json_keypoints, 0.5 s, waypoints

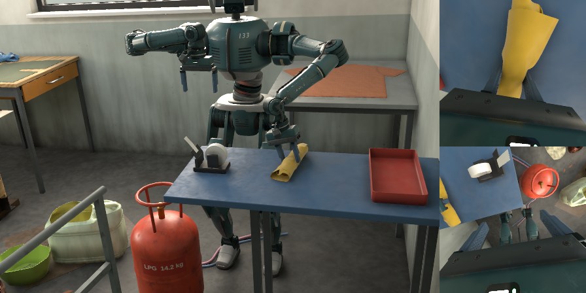R 414 -32 267, 0 0 -100, 0 -100 0, 110. L 474 320 31, 3 29 -96, -12 -95 -29, 44. Base. Camera 1977 624 769, -86 -33 -40, -33 94 -7
{"right": {"points": [414.2, -32.2, 387.4, 414.3, 32.8, 267.4, 414.3, -97.2, 267.4]}, "left": {"points": [470.1, 285.5, 145.9, 470.1, 289.7, 21.8, 477.6, 350.6, 40.4]}, "base": [0.0, 0.0, 0.000]}

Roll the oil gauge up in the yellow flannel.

{"right": {"points": [415.4, -31.2, 387.3, 415.5, 33.8, 267.3, 415.4, -96.2, 267.3]}, "left": {"points": [464.5, 245.9, 128.5, 470.8, 296.1, 16.4, 475.9, 338.9, 48.9]}, "base": [0.0, 0.2, 0.001]}
